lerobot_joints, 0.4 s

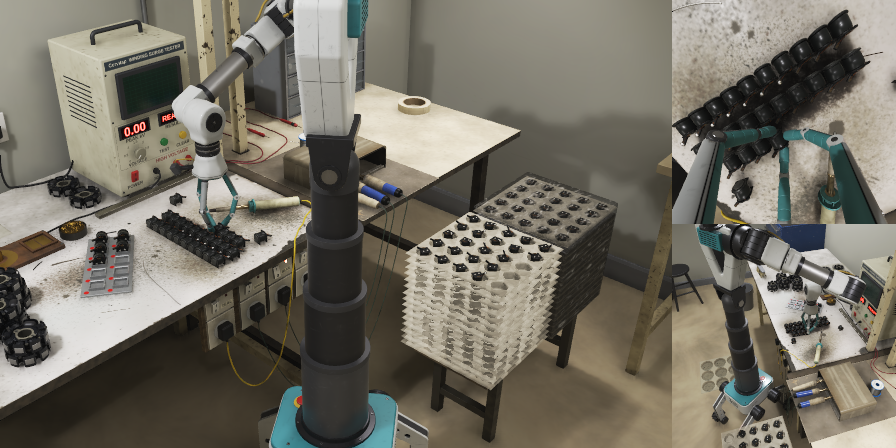R joints 49 59 -90 105 -122 63 -30, 344 -249 784, 0 0 -100, -10 -99 0, 17, tips 0 -20 199, 5 3 199, -16 10 199. Torso joints 512. Base. Camera -202 1388 1785, 12 -85 -51, -99 -14 0
{"j1.pos": 49.1, "j2.pos": 59.0, "j3.pos": -90.0, "j4.pos": 104.7, "j5.pos": -122.1, "j6.pos": 63.0, "j7.pos": -30.4, "grip.pos": 9, "thumb_x.pos": 0.0, "thumb_y.pos": -19.8, "thumb_z.pos": 199.0, "index_x.pos": 4.7, "index_y.pos": 2.9, "index_z.pos": 198.6, "middle_x.pos": -16.0, "middle_y.pos": 9.7, "middle_z.pos": 199.1, "t1.pos": 512.3, "forward.pos": 0.0, "left.pos": 0.0, "turn_left.pos": 0.0}

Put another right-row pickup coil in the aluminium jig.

{"j1.pos": 51.5, "j2.pos": 59.9, "j3.pos": -87.5, "j4.pos": 109.2, "j5.pos": -120.9, "j6.pos": 68.6, "j7.pos": -22.5, "grip.pos": 1, "thumb_x.pos": 0.0, "thumb_y.pos": -12.5, "thumb_z.pos": 196.9, "index_x.pos": -3.2, "index_y.pos": -1.6, "index_z.pos": 194.8, "middle_x.pos": -6.9, "middle_y.pos": 2.9, "middle_z.pos": 196.1, "t1.pos": 512.4, "forward.pos": -0.1, "left.pos": 0.1, "turn_left.pos": 0.0}
